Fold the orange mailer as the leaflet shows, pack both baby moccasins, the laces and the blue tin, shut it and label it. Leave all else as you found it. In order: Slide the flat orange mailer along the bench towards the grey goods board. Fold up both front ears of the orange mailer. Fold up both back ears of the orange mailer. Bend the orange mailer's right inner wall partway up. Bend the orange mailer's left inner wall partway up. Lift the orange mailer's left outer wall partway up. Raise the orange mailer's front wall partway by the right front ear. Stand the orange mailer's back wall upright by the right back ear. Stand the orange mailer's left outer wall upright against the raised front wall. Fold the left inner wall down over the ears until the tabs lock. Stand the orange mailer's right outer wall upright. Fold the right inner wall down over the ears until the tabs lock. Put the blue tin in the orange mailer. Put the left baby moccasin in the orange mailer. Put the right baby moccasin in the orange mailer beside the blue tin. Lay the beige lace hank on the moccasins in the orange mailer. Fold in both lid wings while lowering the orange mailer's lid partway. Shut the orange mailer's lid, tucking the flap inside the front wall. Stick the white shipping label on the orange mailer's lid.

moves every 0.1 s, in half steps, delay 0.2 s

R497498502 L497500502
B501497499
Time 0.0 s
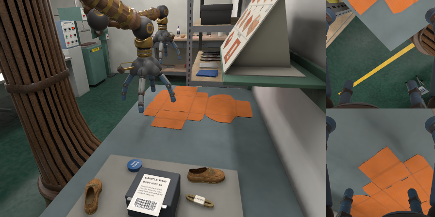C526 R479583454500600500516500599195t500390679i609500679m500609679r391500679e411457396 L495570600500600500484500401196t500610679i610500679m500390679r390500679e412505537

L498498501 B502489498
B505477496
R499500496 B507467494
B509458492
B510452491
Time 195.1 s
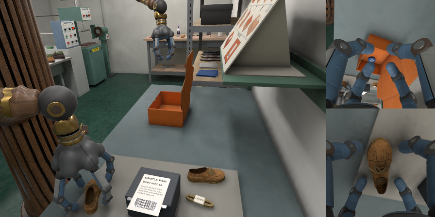C526 R443614358508600501581494442093t500444679i556500679m500557679r444500679e339517331 L498560554506595470557521579040t500530679i530500679m500470679r470500679e424459646

Rt500505500i495500500m500495500r505500500
Rt500505500i495500500m500495500r505500500
Rt500505500i495500500m500495500r505500500
Rt500505500i495500500m500495500r505500500
Rt500505500i495500500m500495500r505500500
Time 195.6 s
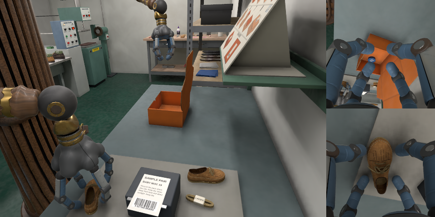C526 R443614358508600501581494442077t500452679i549500679m500549679r451500679e339517331 L498560554506595470557521579040t500530679i530500679m500470679r470500679e424459646

Rt500505500i495500500m500495500r505500500
Rt500505500i495500500m500495500r505500500
Rt500505500i494500500m500495500r505500500
Rt500499500i500499500m500495500r505500500
Rm500495500r505500500
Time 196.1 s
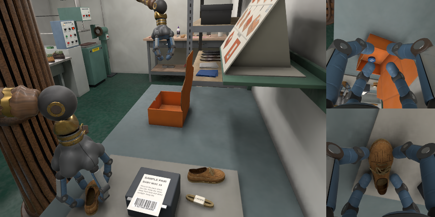C526 R443614358508600501581494442063t500459679i543501679m500541679r459500679e339517331 L498560554506595470557521579040t500530679i530500679m500470679r470500679e424459646

Rm500495500r505500500
Rm500495500r506500500
Rt500504499i494500498m500496498r504500498
Rt500508498i488500496m500491496r509500496
Rt500511496i483500494m499486493r514501493
Rm499486494r515501493
R497496500t500507497i488498496m499489496r512502495
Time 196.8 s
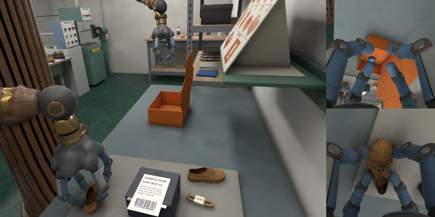C526 R443614358508600501581494442056t500459679i541500679m501535679r465499679e339517331 L498560554506595470557521579040t500530679i530500679m500470679r470500679e424459646

R497486500t500501500i495498499m498496499r505503499
R496474501r505504498
R496460501i495498498m497496498r506504497
R494446499t500502499m496495497r508504496
R492436499i494499498m496494497r510504496
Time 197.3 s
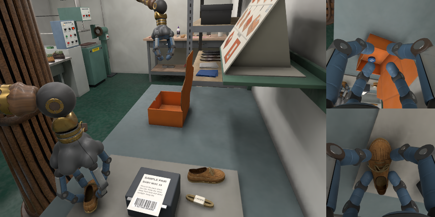C526 R443611358508600501581494442050t500463677i537500678m502532678r466498678e339516331 L498560554506595470557521579040t500530679i530500679m500470679r470500679e424459646

R493434500t500503499m495493498r511504496e497468485
R494458499t500504499i492499497m495492497r512505495e502476489
R498486501i491499496m495491496r513505494
Rt500504498m494490496r514505494
hold
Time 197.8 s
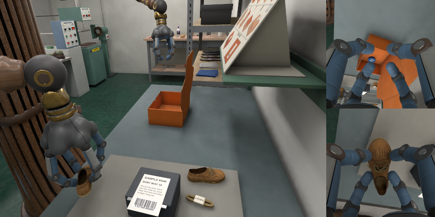C526 R441596357509600501581494442047t500465677i536500677m502532677r466498678e336508328 L497560554507595470557521579040t500530679i530500679m500470679r470500679e424459646

hold
Ri495500498m498491496r512502495
R499478508500498500500
R503440520502494499500
R514434542502486499500m496493497
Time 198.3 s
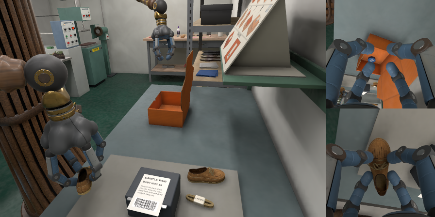C526 R442596357508600501581494442042t500468675i530500675m503530677r467498678e337508328 L498560554506595470557521579040t500530679i530500679m500470679r470500679e424459646

R529462573502474499500e557488490
R539488593502466499500e578500495
R544498597503466498500e584508500
R542500598503466498500e584510503
R539498598502466496500e589510509
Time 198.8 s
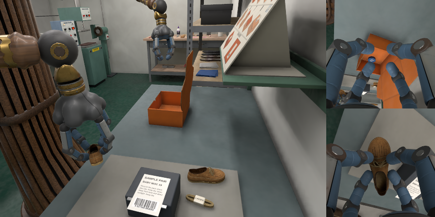C526 R448585372509600504590493458041t500468675i528500674m504529676r469496677e347505325 L497560554507595470557521580040t500530679i530500679m500470679r470500679e424459646

R539498598502466496500
R541498596503464498500
R543498595505466496500
R543498595505466496500e593506529
R540498595503466498500e595502532
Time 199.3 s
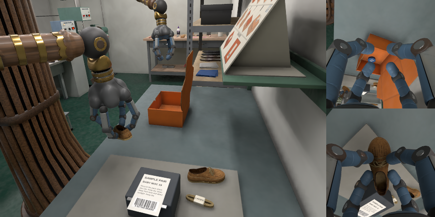C526 R460585399509599509599492490041t500468675i528500674m504529676r469496677e372507328 L498560554506595470557521579040t500530679i530500679m500470679r470500679e424459646

R540498595502468496500e596506539
R540498595502472496500e592508544
R540498595503476498500e591506550
R540498595503478498500e589506557
R543498595502482496500e585508562
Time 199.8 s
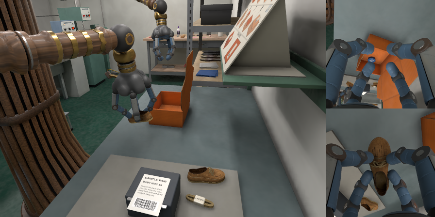C526 R472585426507599514597490520041t500468675i528500674m504529676r469496677e398509338 L498560554506595470557521579040t500530679i530500679m500470679r470500679e424459646

R543498595502486496500e581508567
R541498594502488499500e578506569
R541498594502490499500e573504573
R541498594502492496500e570500575
R540498592502492496500
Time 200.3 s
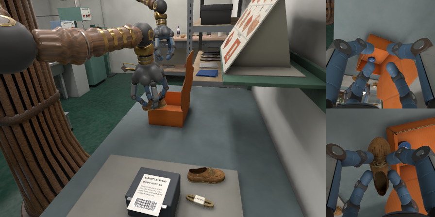C526 R485585452505599516593489536041t500468675i528500674m504529676r469496677e422510355 L498560554506595470557521579040t500530679i530500679m500470679r470500679e424458646

R541498594502490499500
R541498594502490499500
R543498592502492496500e554492587
R540504588502492496500e547492584
R538512582502492496500e540496585
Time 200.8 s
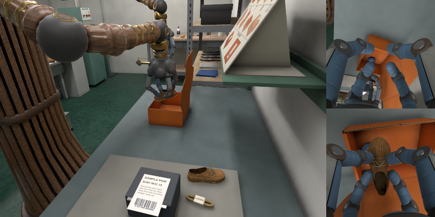C526 R497586479504598517589489544041t500468675i528500674m504529676r469496677e440510378 L498560555506595470557521579040t500530679i530500679m500470679r470500679e424458646

R528532561502494496500
R514554532
R503568508
R499572498502500499500
R498572494e490530517
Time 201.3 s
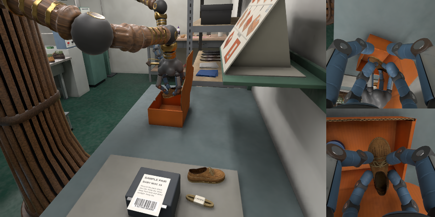C526 R506593499504598518586487550041t500468675i528500674m504529676r469496677e449511397 L498560555506595470557522579040t500530679i530500679m500470679r470500679e424458646

R498572497e491526519
R500558500
R498540501
R497522500t500499500i499499500m496495497r508504496
Rt500494502i506499502m496503500r498503500
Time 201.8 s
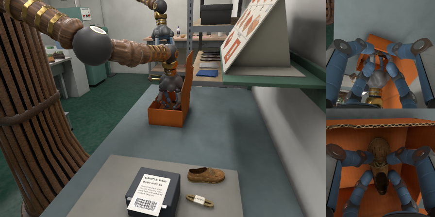C526 R506612499504598519586487550041t500468675i529501674m504529676r469496677e446520402 L498560554506595470557521579040t500530679i530500679m500470679r470500679e424458646

Rt500489504i513498504m496512502r488503502
Rt500488504i515498505m496515503r485503503
Ri511499503m496514503r486502503
Rt500495501r493500501
Rm500502500r498500500
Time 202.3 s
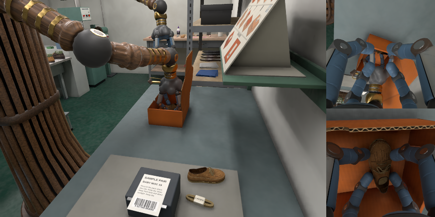C526 R506615499504598518586487550060t500459678i539500678m501539678r462500678e445521403 L498561554506595470557522579040t500530679i530500679m500470679r470500679e424458646

Rt500499500
Rt500501500
hold
hold
hold
hold
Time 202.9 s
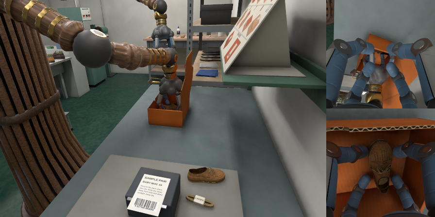C526 R506615499505598518586487550071t500455679i545500679m500545679r455500678e445521403 L498560555506595470557521579040t500530679i530500679m500470679r470500679e424458646

R498498497
hold
R498498497
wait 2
R495468494
R495434489
R491410492e515460477
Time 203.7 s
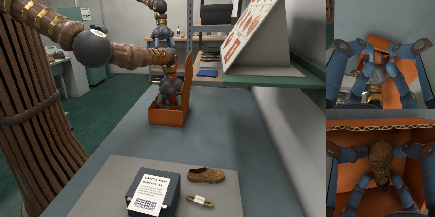C526 R506615499505598518586487550071t500455679i545500679m500545679r455500678e445521402 L498560554506595470557521579040t500530679i530500679m500470679r470500679e424458646

R487402492t500497500i503500500m500503500r497500500e518454477
R479412468t500491500i509500500m500508500r491500500e505462459
R469434441498498501500t500488500i513500500m500512500r487500500e489474441
R464462414497498500500e473486426
R462486401497498500500t500495500m500506500e461496420
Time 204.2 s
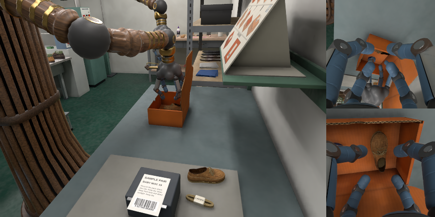C526 R503593495505598518586486549077t500451679i548500679m500548679r452500679e447512393 L498560555506595470557522579040t500530679i530500679m500470679r470500679e424458646

R460498395e454498417
R459498394497498502500
R459498394496496501500
R460498395e442492424
R460498395496498501500e441486427
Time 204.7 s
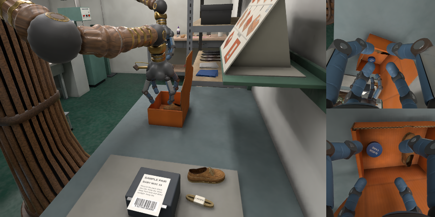C526 R493588469506598516585486551096t500442679i558500679m500558679r442500679e435510369 L498560554506595470557522579040t500530679i530500679m500470679r470500679e424458646

R463498393496498501500e440484432
R473500393496496501500e442482438
R490498391494496499500e448476446
R509500394493494500500e463472460
R529500397492494499500e478474474
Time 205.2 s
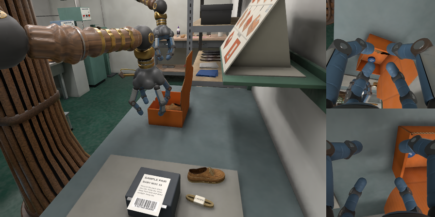C526 R484588441507599514583487554096t500442679i558500679m500558679r442500679e416506348 L498560554507595470557522579040t500530679i530500679m500470679r470500679e424459646

R548500403490494497500e494474485
R559500412490492497500e509474496
R566500414488492497500e520474503
R568500417488492494500e523478508
R570500419489492495500e522482509
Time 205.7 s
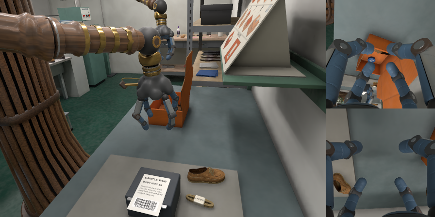C526 R493588413508599507579490560096t500442679i558500679m500558679r442500679e410499341 L498560554507595470557521579040t500530679i530500679m500470679r470500679e424458646

R567500419489492495500e528484514
R567502419488492494500e529486516
R570500419488492494500e531486519
R570500419488492494500
R563500424489494495500
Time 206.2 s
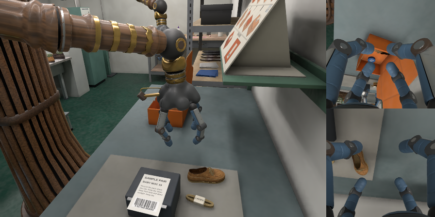C526 R513589390511599498573494568096t500442679i558500679m500558679r442500679e416493343 L498560554507595470557521579040t500530679i530500679m500470679r470500679e424458646

R538500454492496496500
hold
hold
R496498501
R497500500
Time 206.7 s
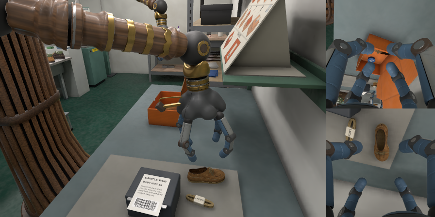C526 R526589374513599492570497572096t500442679i558500679m500558679r442500679e421492346 L498560554506595470557521579040t500530679i530500679m500470679r470500679e424458646

hold
R498502501
R500502503
hold
hold
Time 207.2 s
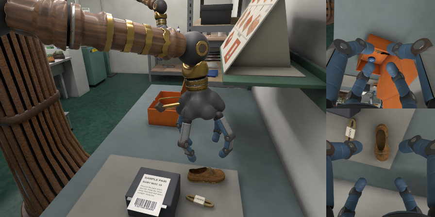C526 R526589374514599491570497572096t500442679i558500679m500558679r442500679e421492346 L498560554506595470557521579040t500530679i530500679m500470679r470500679e424458646

hold
R502540496t500498500i502500500m500502500r498500500
R510580493e519544533
R511592495502498499500e523550538
R510580493e519544536
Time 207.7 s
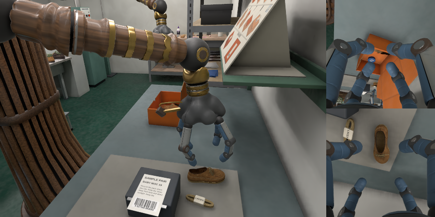C526 R527596374514599491570497572098t500441679i559500679m500559679r441500679e422494348 L497560554507595470557521579040t500530679i530500679m500470679r470500679e424458646

R505560494
R502536496499500498500
R499516498
hold
hold
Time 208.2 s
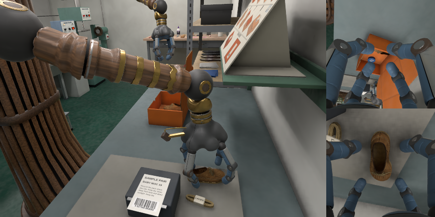C526 R530613373514599492569496572100t500440679i560500679m500560679r440500679e425504355 L498560554506595470557521579040t500530679i530500679m500470679r470500679e424458646

R497502500t500503500i497500500m500497500r502500500
Rt500505500i495500500m500495500r505500500
Rt500505500
Rt500505500i495500500m500495500r504500500
Rt500505500i495500500m500495500r504500500
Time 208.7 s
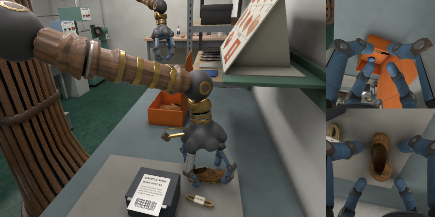C526 R529613373514599492569496572093t500444679i558500679m500556679r443500679e425505355 L498560554506595470557521579040t500530679i530500679m500470679r470500679e424458646

Rt500505500i495500500m500495500r504500500
Rt500505500i495500500m500495500r504500500
Rt500505500i495500500m500495500r504500500
Rt500505500i496500500m500495500r504500500
Rt500505500i496500500m500495500r504500500
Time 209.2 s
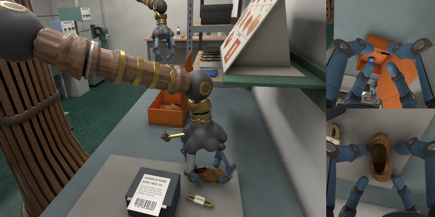C526 R530613373514599492569496572078t500452679i552500679m500549679r449500678e425505355 L498560554506595470557521579040t500530679i530500679m500470679r470500679e424458646

Rt500505500i496500500m500495500r504500500
Rt500505500i496500500m500495500r504500500
Rt500505500i496500500m500495500r504500500
Rt500505500i496500500m500495500r504500500
Rt500505500i496500500m500495500r504500500
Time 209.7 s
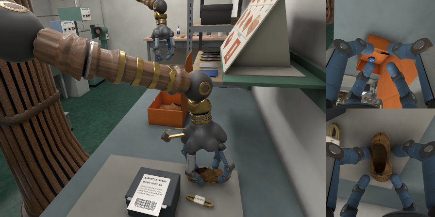C526 R530613373514599492569496572062t500460679i546500679m500542679r455500678e425505355 L498560554506595470557521579040t500530679i530500679m500470679r470500679e424458646

Rt500505500i496500500m500495500r504500500
Rt500500499i496500501m500500499r504500501
Ri496500500m500500499r504500500
Rt500499500i495500500r505500500
Ri494500500r505500500
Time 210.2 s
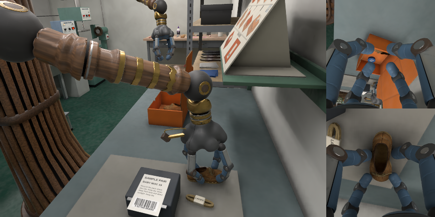C526 R530613373514599492569496572055t500464679i540500679m500538679r460500679e425505355 L498560554506595470557521579040t500530679i530500679m500470679r470500679e424458646

Rt500499500r501500500
Rt500502499i496500498m500497499r504500498
Rt500506498i491500496m500491497r510500496
Rt500510496i487500494m500486495r515500494
R497496500r514500494
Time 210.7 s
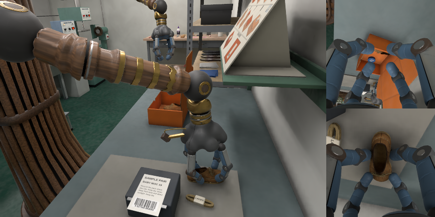C526 R530613373514599491569496572055t500463679i536500679m500538678r464500679e425505355 L498560554506595470557521579040t500530679i530500679m500470679r470500679e424458646

R496486501t500507497i490498495m499490496r511501495
R494474502t500502499i497498498m498497499r504502498
R491460502i498497499m498500500r501502500
R491448504t500503499i496496499m500502501r499500501e501472487
R489436505t500505498i494496498m500498499r503500499e501464484
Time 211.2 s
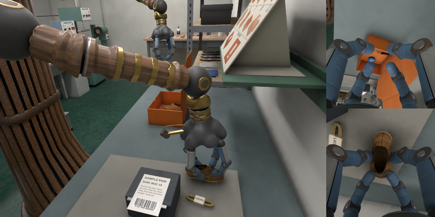C526 R529609373514599491569496572043t500467677i532503677m500530675r471500675e424503354 L498560554506595470557521579040t500530679i530500679m500470679r470500679e424458646

R488432504t500506498i492497497m500496498r505500498
R492456503t500507498i491497497m500494498r506500498
Rt500507498i489497496m500495499
Rt500508497i488496495m500495499r505500499
Ri488495495
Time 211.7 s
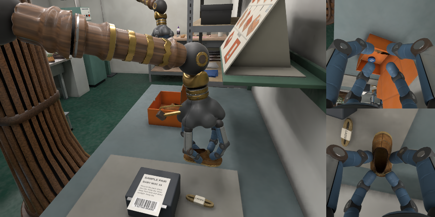C526 R527595374515599491569496572039t500468678i532504677m500527674r474500675e422495348 L497560554507595470557521579040t500530679i530500679m500470679r470500679e424458646

hold
hold
R496496498i489493495m500499499
R496494498
hold
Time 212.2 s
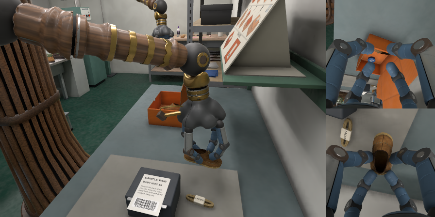C526 R527596374514599492569496572036t500469678i531504677m500524674r476499675e422495348 L498560554506595470557521579040t500530679i530500679m500470679r470500679e424458646

Rt500508496i488492495m501500500
hold
hold
R491454504i488491495r501500499
R481412514e492454479
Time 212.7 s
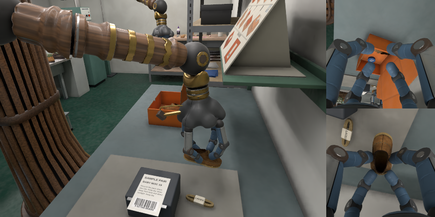C526 R527595374514599492569496572036t500469677i531504677m501524674r476500675e422495348 L498560554506595470557521579040t500530679i530500679m500470679r470500679e424458646

R462416536499504498500m499498500e488456477
R444446559500506497500e483476480
R434474576499508496500e482494486
R430492581499508496500e487506492
R428500585502508496500i488490494m500499499r500501500e493512498
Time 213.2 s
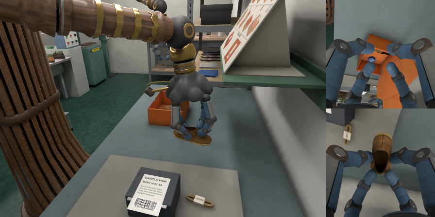C526 R518579384516598491572495570035t500469677i531504677m501524674r476499675e417487342 L497560554507595470557521579040t500530679i530500679m500470679r470500679e424458646

R427500583500510497500
R426498582499510496500
R427498583499508496500i489490495m501500500
R430500584502508496500e512524516
R434500586502508496500e522520523
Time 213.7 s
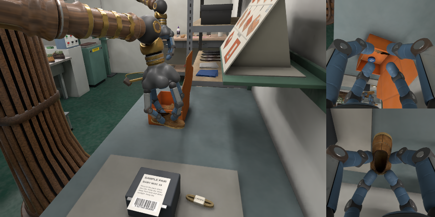C526 R499579407521597488577491563035t500468677i531503677m501523674r476500675e414490340 L498560554506595470557521579040t500530679i530500679m500470679r470500679e424458646

R446500592500508497500m500501500r503500498
R461502598499508496500
R481502603499506496500m499499500r502501500
R498502606499504498500e571526580
R514502604500504500500e573516586
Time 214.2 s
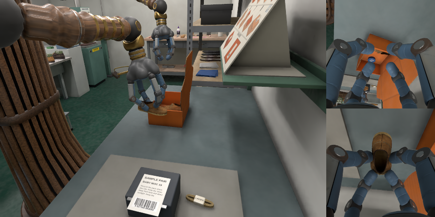C526 R485579433524596486581487557036t500468677i531503677m501524674r477500674e421497348 L498560554506595470557521579040t500530679i530500679m500470679r470500679e424458646

R527502601502504499500e568514589
R533502600e563514593
R535502598500502497500t501508497m499501500e557512595
R535502598e551510597
R534504597500502497500t501509496m500499499r500501499e545508596
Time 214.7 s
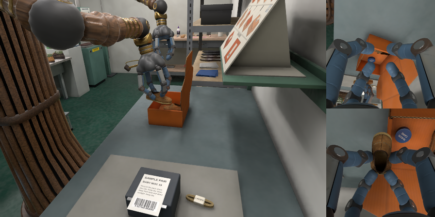C526 R492580461524596485583487554035t500468677i531503677m500523674r478500675e440502371 L498561555506595470557521579040t500530679i530500679m500470679r470500679e424458646

R531518586502502496500e535512588
R528534569
R519552536t501508497m500501501r500499500
R510566507t501508497m499502501r502499499
R507572492e489530513
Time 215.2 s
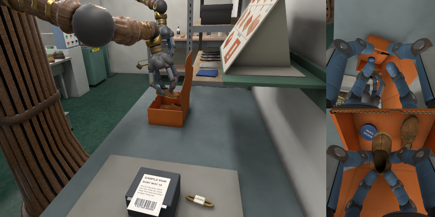C526 R501586485525595484584486552035t500468678i531503677m500523673r477501674e451505396 L498560555506595470557521579040t500530679i530500679m500470679r470500679e424458646

R503572490t501509496m500498499r500501500e489530513
R504562492500500497500e491528512
R504554495e491526512
R505538494t501508496m500501501r502499499e494516509
R502528493t501506497i491496496
